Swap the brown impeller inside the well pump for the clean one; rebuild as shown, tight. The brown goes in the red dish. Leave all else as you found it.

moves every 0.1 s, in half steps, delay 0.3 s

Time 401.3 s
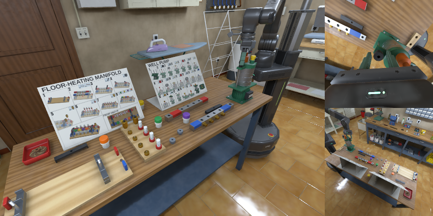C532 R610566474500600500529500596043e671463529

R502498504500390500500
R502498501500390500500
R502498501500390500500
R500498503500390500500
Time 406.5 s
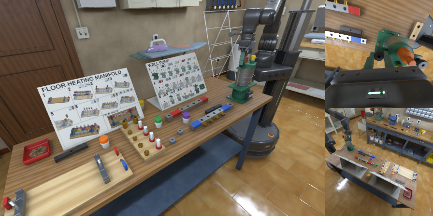C532 R610566474500600500560500580027e671463529

R502498504500610500500
R502498504500604500500
R502498504500566500500
hold
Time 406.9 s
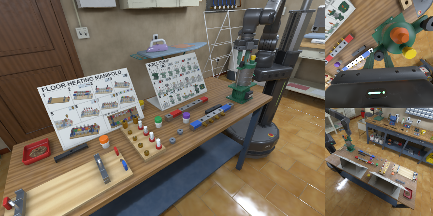C532 R610566474500600500600500498027e671463529

hold
hold
R502498504500500500516
hold
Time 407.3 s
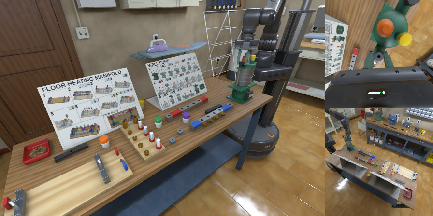C532 R610566474500600500591500460027e671463528

hold
hold
hold
hold
R502498501500474500500
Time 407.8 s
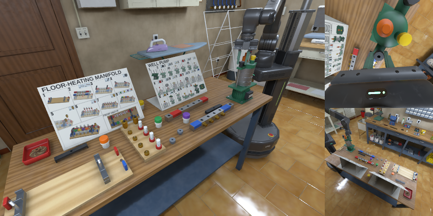C532 R610566474500600500591500459028e671463528

R502498501500430500500
R500498503500400500500
R500498503500390500500
R500498503500390500500
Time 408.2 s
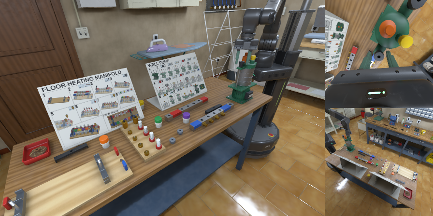C532 R610566474500600500594500466043e671463528

R502498504500390500500
R502498504498388499500
R502498501498388499500
R500498503500390500500
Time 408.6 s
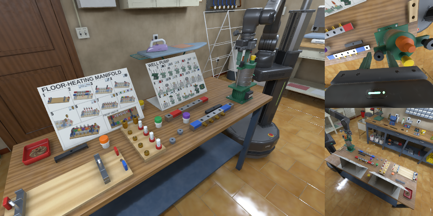C532 R610566474500600500585500552043e671463528

R502498501500390500500
R503498502500390500500
R502498504500390500500
R500498503500390500500
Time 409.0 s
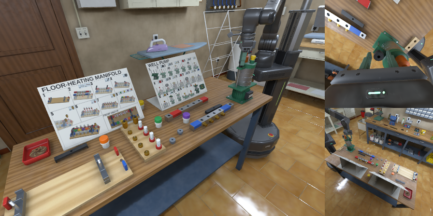C532 R610566474500600500519500598043e671463528

R500498503500388500500
R500498503500388500500
R502498504500390500500
R500498503500390500500
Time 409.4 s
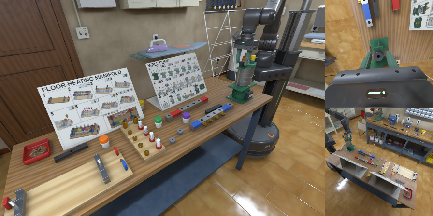C532 R610566474500600500440500580043e671463528

R502498501500390500500
R502498501500390500500
R502498504500390500500
R502498504498388499500
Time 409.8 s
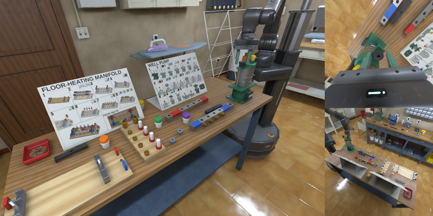C532 R610566474500600501400500509043e671463528

R500498503498388499500
R500498503499390502500
R502500501499390502500
R503498502500390500500
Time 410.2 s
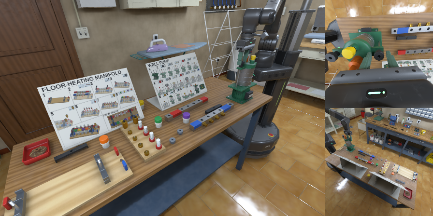C532 R610566474501600500427501432043e671463528

R500498503500390500500
R500498503500390500500
R500498503500390500500
R503498502500414500500
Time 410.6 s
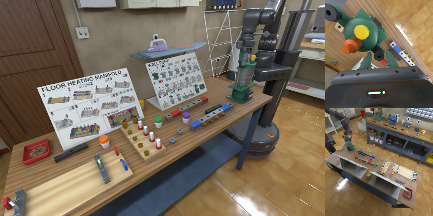C532 R610566474500600500501500400043e671463528

R503498502500458500500
hold
R500498503
R500498503497500500460
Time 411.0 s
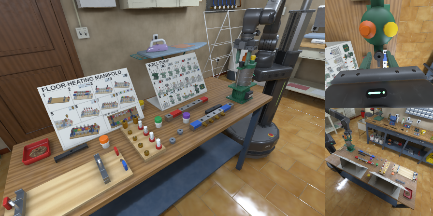C532 R610566474500600501564500423043e671463528

R500498503497500500460
R502498504500500500460
hold
hold
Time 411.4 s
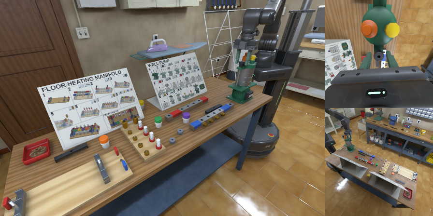C532 R610566474500600500566500425043e671463528

R500498503500500500471
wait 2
R500498503500526500500
R500498503500570500500
R500498503500600500500
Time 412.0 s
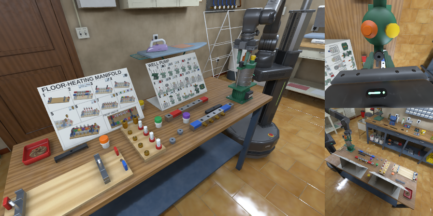C532 R610566474500600500566500425029e671463528

R500498503500610500500
R500498503500610500500
R500498503500610500500
R499498504500610500500
